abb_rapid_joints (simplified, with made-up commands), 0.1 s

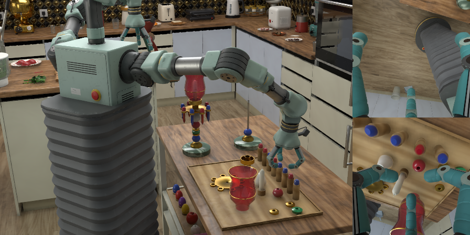R joints 33 105 -77 81 -72 62 -89, 201 -683 126, 4 15 -99, -82 -56 -12, 45, tips 0 -31 132, 27 15 133, -26 15 133. L joints 117 33 -86 103 -109 127 -61, 432 135 448, 0 0 -100, 0 -100 0, 142, tips 0 82 147, 71 -41 147, -71 -41 147. Torso joints 494. Base. Camera -1266 -1237 883, 77 53 -34, 55 -83 -4
T_ROB_R: MoveAbsJ [32.8,104.9,-77.3,81.0,-71.9,62.3,-89.1], v10, fine, tool0;
T_ROB_R: g_MoveTo 45.1;
T_ROB_R: Set_thumb [0.0,-30.7,132.4];
T_ROB_R: Set_index [26.6,15.0,132.7];
T_ROB_R: Set_middle [-26.4,15.2,132.6];
T_ROB_L: MoveAbsJ [116.6,32.8,-86.3,103.3,-108.9,127.3,-61.2], v10, fine, tool0;
T_ROB_L: g_MoveTo 142.1;
T_ROB_L: Set_thumb [0.0,82.0,146.6];
T_ROB_L: Set_index [71.1,-41.0,146.5];
T_ROB_L: Set_middle [-71.1,-41.0,146.5];
Set_torso [494.2];
Set_base [0.0,0.0,0.0];

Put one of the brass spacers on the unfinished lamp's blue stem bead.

T_ROB_R: MoveAbsJ [34.7,108.3,-89.5,82.7,-65.3,51.8,-97.5], v500, fine, tool0;
T_ROB_R: g_MoveTo 45.0;
T_ROB_R: Set_thumb [0.0,-30.1,132.1];
T_ROB_R: Set_index [27.0,15.0,132.8];
T_ROB_R: Set_middle [-26.3,15.1,132.6];
Set_base [-0.2,0.0,0.0];
